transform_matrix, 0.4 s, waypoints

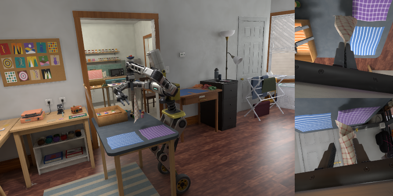R 419 -33 1007, -22 81 -55, -96 -26 0, 40. L 391 120 1172, 0 0 -100, 17 99 0, 2. Base. Camera 817 1611 1416, -35 -91 -21, -93 37 -7
right matrix: 0.148 -0.965 -0.217 0.419 -0.532 -0.262 0.805 -0.033 -0.834 -0.003 -0.552 1.007; gripper: 0.040
left matrix: -0.985 0.172 0.004 0.391 0.172 0.985 -0.004 0.120 -0.005 -0.004 -1.000 1.172; gripper: 0.002
base: 0.000 0.000 0.000

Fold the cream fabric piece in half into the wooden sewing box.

right matrix: 0.070 -0.993 -0.098 0.402 -0.541 -0.120 0.832 -0.040 -0.838 -0.005 -0.545 1.007
left matrix: -0.999 -0.044 0.004 0.396 -0.044 0.999 -0.004 0.124 -0.004 -0.004 -1.000 1.172; gripper: 0.000
